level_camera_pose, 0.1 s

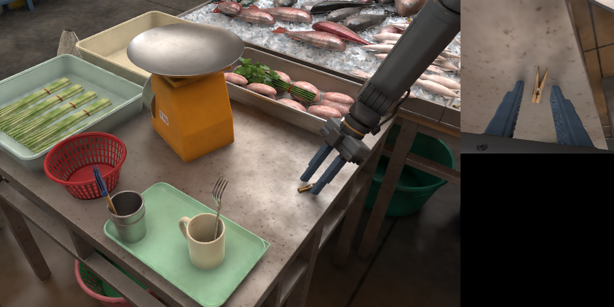R 210 734 736, -49 85 -20, 37 0 -93, 39. Camera 752, 0 65 76, 100 0 0
R553683434451585480537500407039

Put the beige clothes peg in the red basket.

R552683434451585480537500407000
